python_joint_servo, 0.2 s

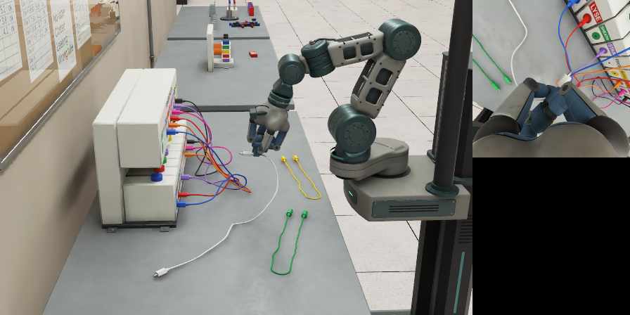R joints -39 36 -32 144 6 48 85, 447 90 159, 34 -5 -94, 3 -100 7, 0, tips 0 6 147, -23 0 93, 0 21 156, 16 0 122. Torso joints 575. Base. Camera 565 1698 789, -3 -93 -37, -100 4 -1
arm.servo_j([-0.676, 0.632, -0.561, 2.515, 0.103, 0.842, 1.486])
arm.gripper.move(0.000)
arm.move_thumb(0.000, 0.006, 0.147)
arm.move_index(-0.023, 0.000, 0.093)
arm.move_middle(0.000, 0.021, 0.156)
arm.move_ring(0.016, 0.000, 0.122)
torso.move(0.575)
base.move(0.000, 0.000, 0.000)

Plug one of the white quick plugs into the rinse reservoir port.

arm.servo_j([-0.616, 0.781, -0.608, 2.551, 0.005, 0.841, 1.407])
arm.move_thumb(0.000, 0.012, 0.142)
arm.move_index(-0.024, 0.000, 0.098)
arm.move_middle(0.000, 0.005, 0.148)
arm.move_ring(0.024, 0.000, 0.106)
torso.move(0.574)
